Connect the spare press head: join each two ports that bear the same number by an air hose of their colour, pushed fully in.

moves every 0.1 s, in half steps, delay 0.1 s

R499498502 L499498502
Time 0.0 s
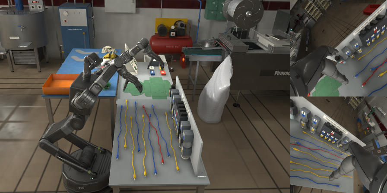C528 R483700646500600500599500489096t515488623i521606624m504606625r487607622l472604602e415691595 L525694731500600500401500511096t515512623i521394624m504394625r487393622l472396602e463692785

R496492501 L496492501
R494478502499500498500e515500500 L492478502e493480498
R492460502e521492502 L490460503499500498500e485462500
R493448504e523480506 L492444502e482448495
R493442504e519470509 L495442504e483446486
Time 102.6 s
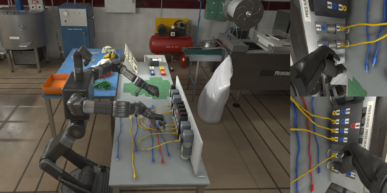C528 R535760612543572446577503564013t515528624i515566625m506543574r490541566l479539560e470687557 L528760736530572562412497547013t515473624i515434625m506456574r490460566l478461560e438706772

R512512445500536498500e506512506 L491512516500460498500
R516518445500536498500e508514508 L491518518502462498500
R523522443500534498500e508520510 L493520518502462498500
R525530443500536498500e509524512 L493528518502462498500
R531544443500534498500 L495540518500460498500
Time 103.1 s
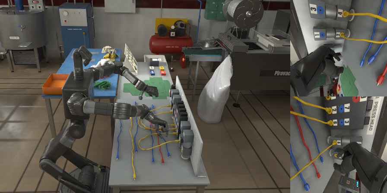C528 R539765596523572435594501535013t515528624i515566625m506543574r490541566l479539560e471692559 L525765741507572569401499511013t515473624i515434625m506456574r490460566l478461560e446710766

R534554447500532496500 L495548518500462498500
R530556461500522498500 L495556514500470500500
R523546479500514498500 L496552508502482500500
R514530491 L496538504502492498500
R506518496 L496520502
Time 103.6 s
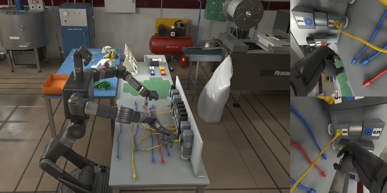C528 R546778586510572431599500514013t515528624i515566625m506543574r490541566l479539560e474701563 L524778745490572569401499486013t515473624i515434625m506456574r490460566l478461560e451717761

R502506498 L498508500500500500500
L498502500
hold
hold
R498498500
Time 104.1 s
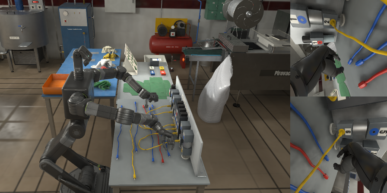C528 R547780586510572431599500514013t515528624i515566625m506543574r490541566l479539560e474702564 L524780745490572569401500486013t515473624i515434625m506456574r490460566l478461560e451718760

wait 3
R498510500 L498508498e506498496
R498522500 L498520498
R496538502e502538506 L500536498498498498500
R498542502e502542508 L500542498
R496540500 L498538498
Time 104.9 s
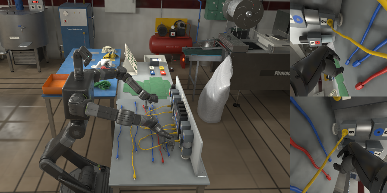C528 R547785587510572431599500514013t515528624i515566625m506543574r490541566l479539560e475708565 L524785745490572568401500485013t515473624i515434625m506456574r490460566l478461560e452720759

R498530500 L498530498
R498516500 L498516500
R498510500 L498508500
L498502500
hold
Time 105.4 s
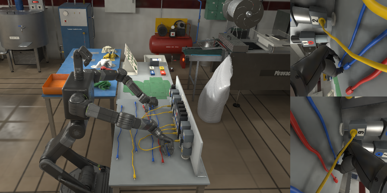C528 R547791587510572431599500514013t515527624i515566625m506543574r490541566l479539560e475712566 L524791745490572568401500485013t515473624i515434625m506456574r490460566l478461560e452723758

Rt500501500i500499500 Lt501498500i500501500
Rt501510498i501490498m500500498r500500499l500500498 Lt501490498i501509498m500500499r500499499l501500499
Rt502521493i503480493m500500497r500500497l500500497 Lt503478493i503520493m500500497r500500497l501500497
Rt504531488i505470487m500500497l501500497 Lt504469487i505530487
Rt504528488i505474487m500500497r500500497l501501497 Lt503476490i504523490m500500497r500500497
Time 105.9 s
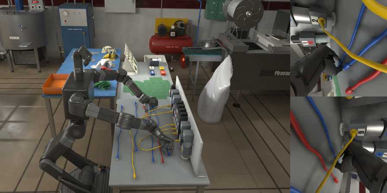C528 R547791587510572431599500514001t515535622i516559624m507543572r490541564l479539557e475712566 L524791745490572568401500485001t515464622i516440623m506456572r490460564l479461557e452723758

Rt504526489i505474488m500500497r500500497 Lt503476489i504524489m500500497r500500497l501500497
R498500500498500502500m500500497l500500498 Lt504475489i503526488m500500497
R498500500t504527488i505473488m500500497r500500497l500500498 Lm500500497r500500497
Rt504528487i506472487m500500497l500500498 Lt507475489m500500497r500499497l500500498
hold
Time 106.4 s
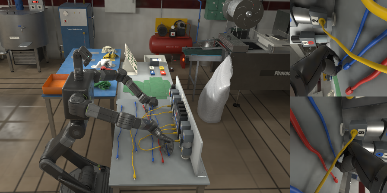C528 R547791587510572431599500514000t515536623i516559624m507544567r490541560l479540554e475712566 L524791745490572568401501485000t513464622i516441624m506456567r490460560l479461554e452723758

Rt504529487i506471486m500500497r500501497l500501498 L498498500t508473488m500500497r500499497l500499498
R496488498 L498488498
R492464500 L496468498
R478436501498500504500t504530486m500501498r499501499l500501499 L488442493500500502500t505476490i504522490m500499498r500499499l500499499
R456418500498502508500t503524491i504477490r499501499l500501499e491442472 L472426491500500506500t504484494i503515494m500499498l500499499
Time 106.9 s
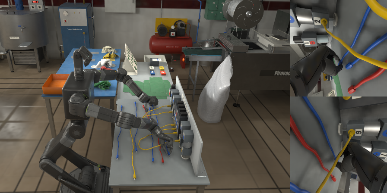C528 R545785587509571431599501514000t514536623i516559625m507544564r490542557l478541552e474708564 L524786744489572568401500485001t515464623i516441624m507456564r490459557l479460552e451720759

R434416495499504514500t502518494i503482493e484436461 L454422490500502510500t502491497i501509497r499499499
R418426492499504516500t503521492i503479491m500501499r500501499l500501499e480444459 L442426489497502516500t503489496i500511496r499499499l500499499
R408440492499504520500t503524490i503475489e478452461 L432438489497504518500t502486495i501515495
R402450490497504522500t504528488i506472487 L424446489499504520500t502483493i503518493r500499499
R398458487497506522500t504530486i506470485 L418456490499504522500t501480492i504521491
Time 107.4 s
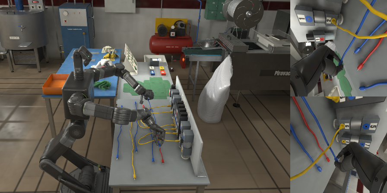C528 R525768586497571430598515512001t515536623i516559625m507545562r490543556l478542551e469694553 L509769742483572568401487488001t517464623i516440624m507455562r490458556l478458551e445712766

R394466487497506522500i506469484 L416462490499502524500t502477490i505524489r500499500e477474523
R392472487497506524500 L414468490499502524500t502474488i504527486
R392476487497506524500t503529486e477480473 L412474488499504524500
R392478487499506524500e477480473 L410478488497504524500t502473488i505528486
R390482487499506524500e479486477 L408480488497504526500
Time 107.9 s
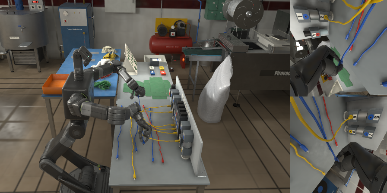C528 R501762583483568429595532508001t515536623i516559625m507545562r490543556l478542550e464690547 L489763739473568568405470492001t517464623i516440624m507455562r490457556l478458551e440708771

R390486487499506524500e479492475 L410482488499504526500
R390488487497506524500e483496479 L410486488499504526500e483478513
R400490488497504522500e485498483 L418490488499504522500e488464509
R418492490497504518500 L432492491499502518500e492464506
R444496493499504512500 L454496494499500514500e498476500
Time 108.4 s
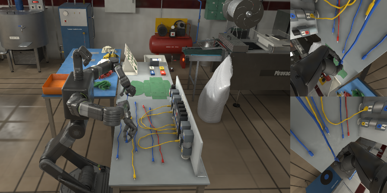C528 R472759580468562429587550504001t515536623i516559625m507545562r490543556l478542550e459688540 L466759736462562568413451497001t515463623i518440624m507455562r490457556l478458551e435701775

R474498497t503527488i505472486 L478496497
Rt502519493i503479492r500501499 Lt503480492i502522490
Rt501512496i502486495 Lt503488496i501515495m500499499r500499499
Lt502490497i498513495
Lt504490497
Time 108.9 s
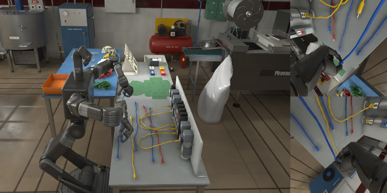C528 R469759580465561429585552503002t515535624i516560625m507545562r490543555l478542550e458688540 L463758736459561568415448496002t514464623i518440625m507454562r490456555l478458551e435700775

Lt504489497i499512496m500501501
L500500500
R500500502 L500502500
Lt501487496i502513496r500501500
hold
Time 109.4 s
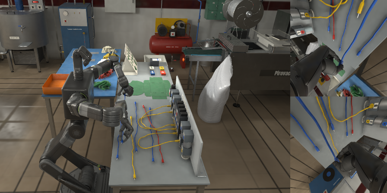C528 R469759580465561429585552503002t515535624i516559625m507545562r490543555l478542550e459688540 L463759736459561568415448496002t517465624i516440625m507455562r490456555l478458550e435700775

hold
hold
hold
hold
Lt499487496i502514495
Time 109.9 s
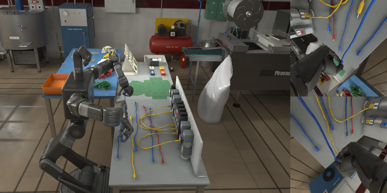C528 R469759580465561429585552503002t515535624i516559625m507545562r490543555l478542550e459688540 L463759736459561568415448496002t517465624i516440625m507455562r490457555l478458551e435700775

hold
R498502500 L500500500
R502518504500500498500 L502516506500500496500
R505538512500500494500 L503538514500500494500
R507564518501500486500 L507564522501500486500
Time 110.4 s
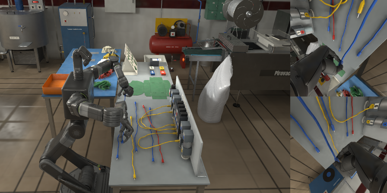C528 R470763581466562429586551503002t515535624i516559625m507545562r490543555l478542550e460690541 L464762737461562568414450496002t516465624i516440625m507455562r490457555l478458551e434702775

R507580520501500478500 L507580526501500478500
R503580514501500472500t501515495i503484494r500500501 L505578522499502472500t501485495i503516494
R502568510501498468500t501519493i503481492e523548527 L501568516499502468500t501482493i503519492
R498552504502498466500t501522491i503478490e519538527 L498552508502500466500t502479492i504522491
R496544500502500464500t502521492i503479491 L496544502502500464500t502476490i505525489
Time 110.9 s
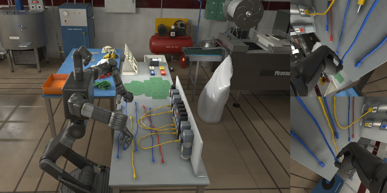C528 R472781585482568429596529503002t514536624i519559625m507545562r490543556l478542550e467702549 L466781743476569568404471496001t515464624i516441625m507455562r490457555l478458551e429710777

R494540498502500464500t502513495i499487495r500500499 L494540498502500464500t501482493i503518492m500499500
R494540498502500466500t507510497i492489495 L494538498502500466500t500487496i502513495
R496534500501500472500t511511497i499486495 L496532498501500472500e504524494
R498524500501500480500i501486495 L498524500501500478500t501487495e506516494
R498514500501498488500 L500514498501502486500
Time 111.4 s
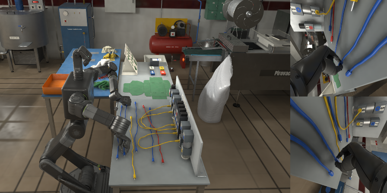C528 R472790585500571430600503503003t515535624i516559625m507545562r490543555l478542550e469713554 L466790742495572569400497496002t514465624i516441625m507455562r490457555l478458551e429717776

R498508498500498494500t502515495i502487495 L498508498500500492500
R498504498500500496500
Rt501516494i503485494
Rt502519493i503482493 Lt504484495i503517494
Rt502522491i503478491 Lt504480493i504520492
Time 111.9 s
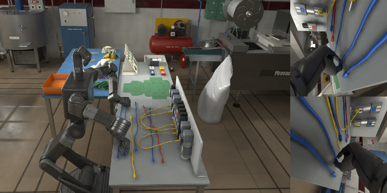C528 R471791585503571430600500504002t515535624i516559625m507545562r490543555l478542550e470715555 L466791742497572569400501496002t514465623i516441625m507455562r490457555l478458551e429718776

Rt503525490i504475489 Lt504477491i504523490
Rt501514495i502486495 Lt502487496i501513495
R500500500500500500500t500501500i501499500 Lt500499500i499502499
Rt501499500i501501500 Lt500502500i498499500
R500498500t501498500i501502500 Lt501502500i499498500
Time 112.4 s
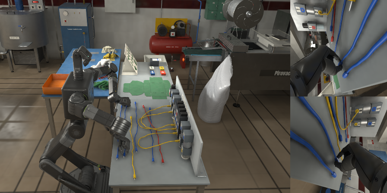C528 R471791585503571430600499504003t515535624i516560625m507545562r490543555l478542550e470715555 L466791742497572569400501496003t513465624i516440625m507454562r490457555l478458551e429718776

Rt501498500i500502500 L500498498t501502500i499498500
Rt500497500i500502500 Lt501502500i499497500
R500494498500500504500t500497500i500503500 L502492500500500502500t501503500i500497500
R500486498499500512500t500497500i500502500m500499503r500499502l500499501 L502484498500500510500i500498500m500501501r500500501l500500501
R502472496499500522500t500497500i499502500m500498507r500498506l501498505 L502472498499500520500t501503500m500502504r500502504l500501503
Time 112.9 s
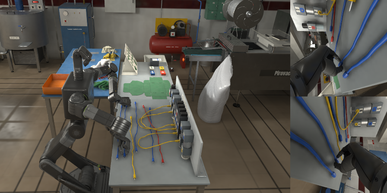C528 R471790585500571430600503504009t515531624i516564625m507545563r490543556l478542550e469714554 L466790742495572569400498496009t514469624i516436625m507455563r490457556l478458551e429717776

R506458492499500530500m500499508r500498504l500498504 L504460494499500530500i500499500m500502508r500503505l501503504
R509446486498500536500m500499507r500497504l501498506e482434465 L507448488498498536500m500501508r500502506l500501504
R513436479498500538500m500499504r500499505l500500503e474426459 L509440480498500538500t501501500i500499500l500501503
R518428465498500536500m499499503l500500503e459428442 L511432468498500536500m499499504l500500502
R522424447501500530500m499500502l500500502e441434429 L514424453499498532500m499500502r500500502l501500502
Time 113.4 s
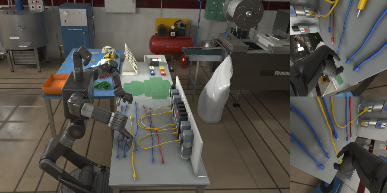C528 R473776581480567429595532504011t515529624i516565625m507543572r490540564l478540557e464698544 L467777739475569568405469496011t515471624i516435625m507457572r490460562l478461556e433709776

R527424429501498520500r500500502e423442422 L519422433501498524500m500500502r500500502e576456453
R530434415502498508500m500501501e413460420 L522430419501498516500m500500502r500500502l501500502e589440438
R532450405502498500500m500501501l501500501e407482424 L522444409i499500500r500500502l500500502e594428420
R534468401500498496500e405512428 L524464403r500500502e588426402
R537490400500498492500e407536436 L524488401502498498500l500500502e587432388
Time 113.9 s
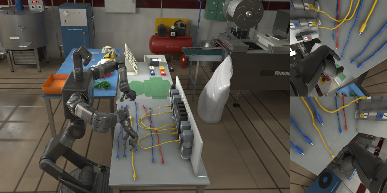C528 R481762560476567430592539505011t515529624i516566625m506544574r490540566l479539559e442690525 L472762719466565568409458495011t515472624i515434625m506457574r490460565l479461559e454694758

R537514400500498490500e412552444 L524514401502498494500e577456383
R532536405501498486500e426550459 L522538409501498488500e563500391
R528558417499498482500e435548471 L518562421499498482500e552536404
R521566437499498478500 L513570443499498480500
R512562462501498480500 L506564466499500480500
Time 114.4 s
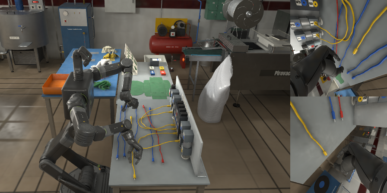C528 R490772537485570430596528506011t515529624i516566625m506544574r490540566l479539559e425702515 L478772697472567568406468492011t515472624i515434625m506457574r490460566l479461560e469695733

R503548486501498482500 L501548486501500482500
R498530498 L498528498501500488500
R498514502500500494500 L498514502498500492500
R500506502500500496500
hold
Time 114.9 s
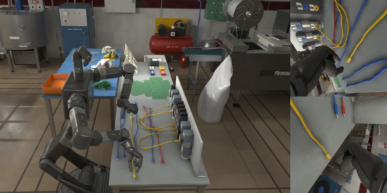C528 R490780535491571430598519507011t515529624i516566625m506544574r490540566l479539559e423704515 L478780695478570568403477492011t515472624i515434625m506457574r490460566l479461560e471701729

L500500500
hold
hold
L498498502
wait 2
R498496504 L500498504
L498498506
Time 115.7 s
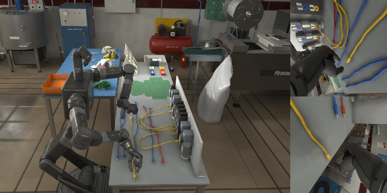C528 R490780535492571430598519507011t515529624i516566625m506544574r490540566l479539559e423704515 L478780695478570568403477492011t515472624i515434625m506457574r490460566l479461560e471701729

R500496504
L498498502
hold
hold
R498502502500500496500 L498502502500500496500
R498508504500500492500 L498508502500500490500
